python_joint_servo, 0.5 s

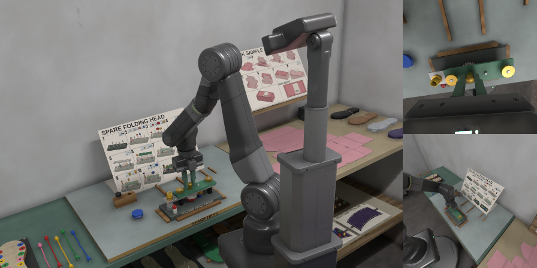R joints -30 27 108 0 45 24, 412 129 917, 0 0 -100, 10 -99 0, 20. Torso joints 441. Base. Camera -876 551 1699, 86 -33 -39, -38 -92 -7
arm.servo_j([-0.522, 0.463, 1.884, 0.003, 0.791, 0.417])
arm.gripper.move(0.020)
torso.move(0.441)
base.move(0.000, 0.000, 0.000)

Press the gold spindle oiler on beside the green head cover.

arm.servo_j([-0.522, 0.493, 1.895, 0.003, 0.754, 0.418])
arm.gripper.move(0.000)
torso.move(0.439)
